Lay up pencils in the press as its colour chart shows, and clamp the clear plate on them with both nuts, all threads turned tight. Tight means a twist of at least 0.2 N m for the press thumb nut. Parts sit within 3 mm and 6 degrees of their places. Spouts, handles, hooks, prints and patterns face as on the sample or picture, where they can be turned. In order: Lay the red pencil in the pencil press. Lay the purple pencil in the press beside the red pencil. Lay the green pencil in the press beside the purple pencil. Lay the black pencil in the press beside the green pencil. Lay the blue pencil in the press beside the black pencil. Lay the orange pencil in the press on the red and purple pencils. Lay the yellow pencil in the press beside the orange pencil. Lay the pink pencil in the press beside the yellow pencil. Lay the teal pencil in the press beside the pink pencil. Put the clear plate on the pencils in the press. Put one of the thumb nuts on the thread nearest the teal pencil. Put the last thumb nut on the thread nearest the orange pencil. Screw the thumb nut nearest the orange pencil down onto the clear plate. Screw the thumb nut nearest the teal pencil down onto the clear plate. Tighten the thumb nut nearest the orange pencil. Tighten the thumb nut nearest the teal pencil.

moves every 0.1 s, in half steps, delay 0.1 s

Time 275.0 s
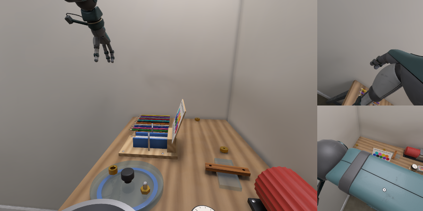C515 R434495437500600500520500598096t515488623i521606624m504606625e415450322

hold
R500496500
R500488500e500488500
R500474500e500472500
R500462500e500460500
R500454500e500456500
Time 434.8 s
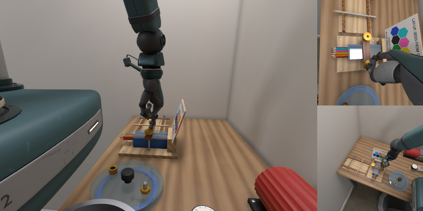C515 R483543365451581467566559546000t532578595i528610621m505540564e470413318

R479508522497622502500i497502500
R483506524495622503500
R489508527495622503500i498502500
R496508529495622503500
R504510527497622502500
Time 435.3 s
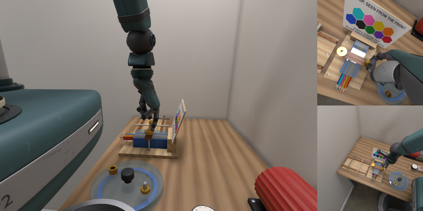C515 R480543375448580530571560463000t532578595i529611621m505540564e467412317

R509510528497622502500
R514510524497622502500
R519508521498614501500i497502499
R512502514500572500500
R502494503500522500500
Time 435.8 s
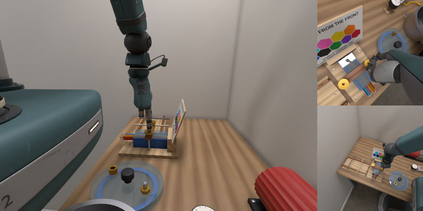C515 R486543382497580560503560420000t532578595i529611621m505540564e465414321

R488494493502458499500
R480496485502408499500i500499500
R480498475500386500500i502498501
R484500472500382500500
R489500469500380500500i502499500
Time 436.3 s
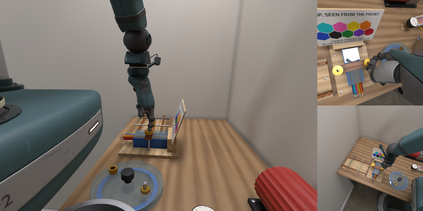C515 R481542378464580548548560436000t532578595i527611621m505540564e465413319

R496500469500380500500
R503500466500380500500
R510500469500380500500
R517500472500380500500
R522500475500380500500
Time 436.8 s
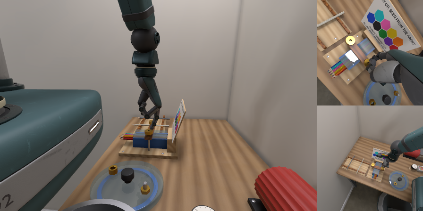C515 R480542368441580490579560514000t532578595i529610621m505540564e468412317

R526500482500380500500
R531500489500380500500
R533500495500380500500
R532500500500380500500
R530500509500380500500
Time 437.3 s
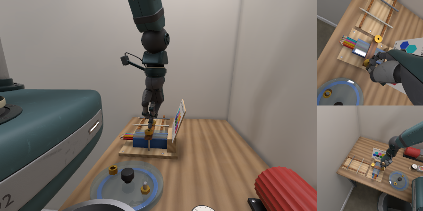C515 R490542363482580443524560576000t532578595i529610621m505540564e471414319

R527500515500380500500
R525500522500382500500
R520500525500382500500
R512500528500380500500
R506500530500380500500
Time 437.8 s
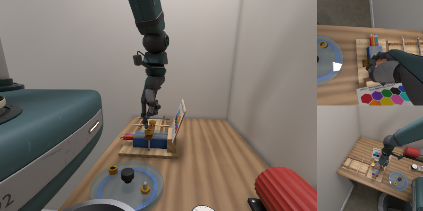C515 R498542368542580457444560557000t532578595i529610621m505540564e471417323

R500500532500380500500
R493500532500380500500
R485500527500380500500
R480500524500380500500
R475500520500380500500
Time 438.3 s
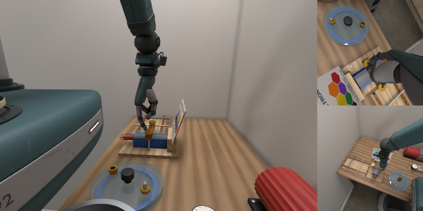C515 R497542379557580518424560476000t532578595i529610621m505540564e468417324

R474500515500390500500
R481500508500430500500
R492498503500472500500
hold
hold
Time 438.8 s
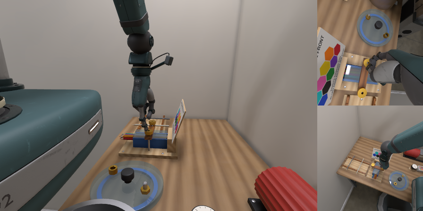C515 R492542383535580549454560434000t532578595i529610621m505540564e466416323

R502508499
R503516498500510500500
R513512494500550500500
R523510491502592499500i500500501
R527508486502614499500i499500500
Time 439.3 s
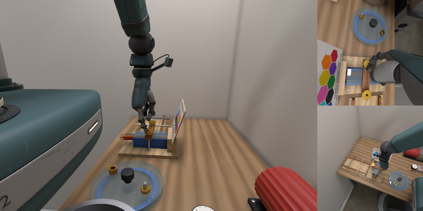C515 R494543381545580539440559447000t532578595i530608621m505540564e467417324

R525508480502620499500i498502500
R522508475503622498500
R517506472503622498500i498503499
R509508470503622498500
R502508467503622498500i497503499
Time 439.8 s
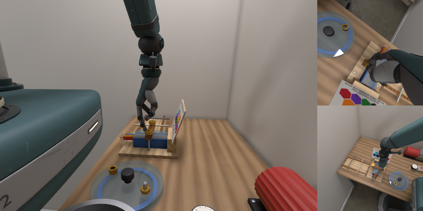C515 R499543372556580478425560527000t532578595i530609622m505540564e470418325

R493508468503620498500
R489508469502622499500
R482510474500622500500i497503499
R477510477500622500500i496503499
R472510483498622501500
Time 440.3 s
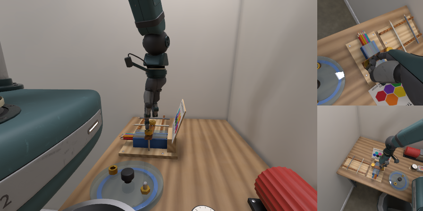C515 R493543364507580441491560580000t532578595i530609621m505540564e472416322

R469508490498622501500
R469508497497622502500
R469508504497622502500
R471508510497622502500
R474508515497622502500
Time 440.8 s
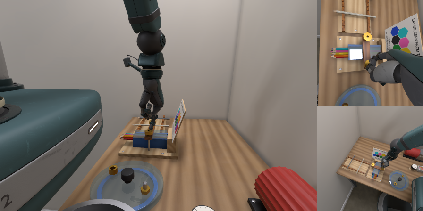C515 R483543365451581468567559546000t532578595i529609621m505540564e470413318

R479508519495622503500
R483508524495622503500
R489508527495622503500
R495508528495622503500
R502510528497622502500
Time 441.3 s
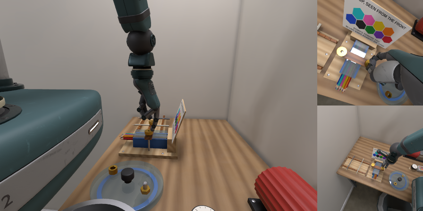C515 R480543375448580530571560463000t532578595i529610621m505540564e467412318

R509510528497620502500
R516510523497622502500
R519508521498614501500
R511502512500574500500
R501494504500522500500
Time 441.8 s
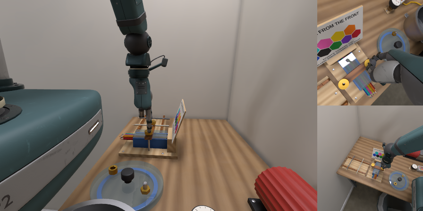C515 R486543382497580560503560420000t532578595i529611621m505540564e465414321

R488494493502458499500
R482496484502408499500i501499500
R480498475500386500500i502498501
R484500472500382500500i502498501
R489500469500380500500
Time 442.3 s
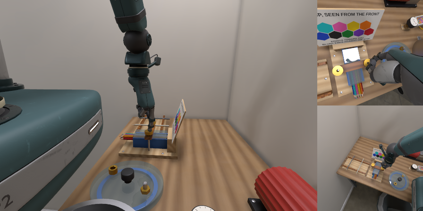C515 R481542378464580548548560436000t532578595i528611621m505540564e465413319

R495500467500380500500
R502500467500380500500i501500500
R510500469500380500500
R518500473500380500500
R522500475500380500500
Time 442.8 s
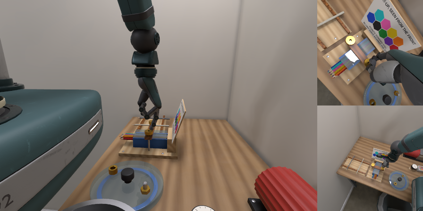C515 R480542368441580490579560513000t532578595i529610622m505540564e468412317

R526500482500380500500
R530500487500380500500
R533500495500380500500
R533500502500380500500
R530500509500380500500
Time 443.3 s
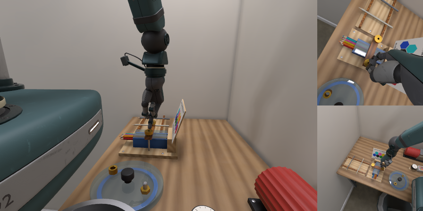C515 R490542363482580443524560576000t532578595i529610622m505540564e471414319

R527500515500380500500
R524500520500380500500
R520500525500380500500
R512500528500380500500
R507500532500380500500
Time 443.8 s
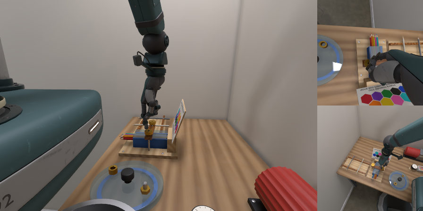C515 R498542368543580457443560556000t532578595i529610622m505540564e471417323

R500500532500382500500
R493500532500382500500
R485500527500380500500
R480500524500380500500
R475500520500380500500
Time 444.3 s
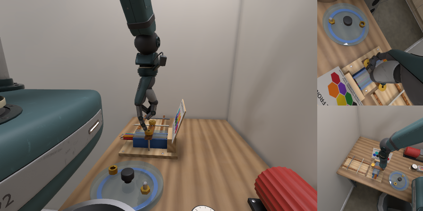C515 R497542379557580518424560476000t532578595i529610622m505540564e468417324

R474498515500388500500
R483500507500428500500
R494500502
hold
hold
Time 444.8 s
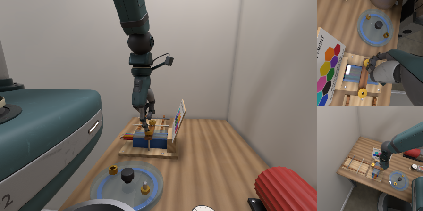C515 R492542383535580549454560435000t532578595i529610622m505540564e466416323

R500508500500500500500
R502514499500508500500
R511512495500548500500
R525512490502592499500
R529510485502616499500
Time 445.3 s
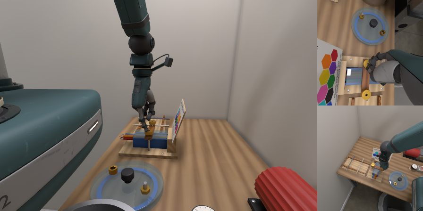C515 R494543381545581539440559446000t532578595i530607622m505540564e467417324

R527510479503622498500i499504498
R522510475503622498500i498504498
R514508471503620498500
R507508471503620498500
R502508467503622498500i497502500
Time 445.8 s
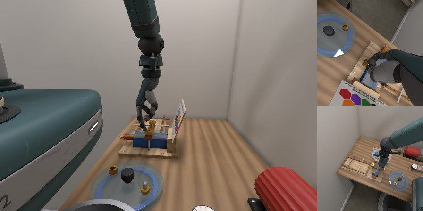C515 R499543372556580478425560527000t532578595i530609621m505540564e470418325

R495508467503622498500
R489508469502622499500i497502500
R482508474500622500500i496503499
R478510479500622500500
R473510485500622500500i496503499
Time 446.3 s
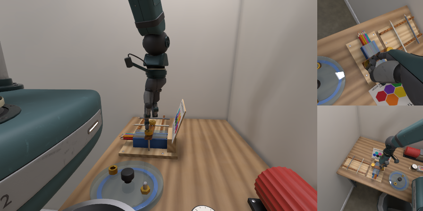C515 R493543364507580441491560580000t532578595i530609621m505540564e472416322

R469508490498622501500
R469508497497622502500
R469508504497622502500i497504499
R471508510497622502500
R473508514497622502500
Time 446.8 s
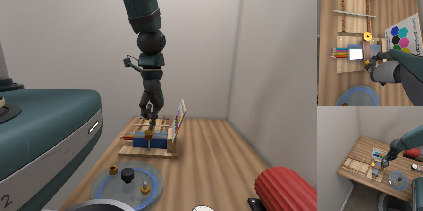C515 R483544365451581468567559546000t532578595i528609622m505540564e470414318

R479508519495622503500
R483508524495622503500
R490508528495622503500
R496508529495622503500
R504510527497620502500
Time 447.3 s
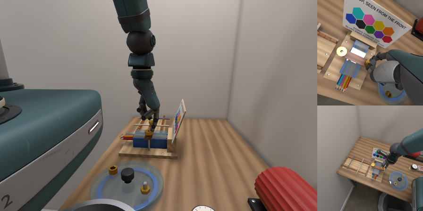C515 R480543375448580530570560463000t532578595i528610621m505540564e467412318

R508510526497620502500
R516510523497622502500
R519508521498614501500
R512502514500574500500
R502494503500522500500
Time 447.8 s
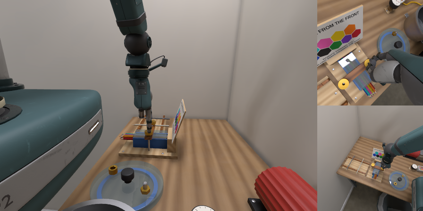C515 R486543382497580560504560420000t532578595i529611621m505540564e465414321

R490494492502458499500i498502499
R480496485502410499500i501499500
R479498476500386500500i502497501
R484500472500380500500
R489500469500380500500i501498501
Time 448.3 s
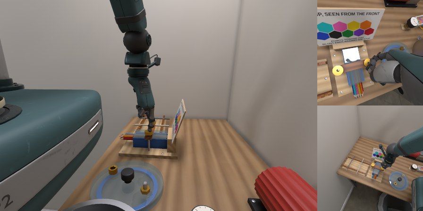C515 R481542378463580548548560436000t532578595i528611621m505540564e465413319

R495500467500380500500
R503500466500380500500
R510500469500380500500
R518500473500380500500
R522500475500382500500
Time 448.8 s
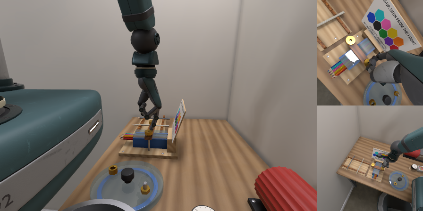C515 R480542368441580490579560514000t532578595i528610622m505540564e468412317

R526500482500380500500
R530500487500380500500
R533500495500380500500
R533500502500380500500
R530500509500380500500
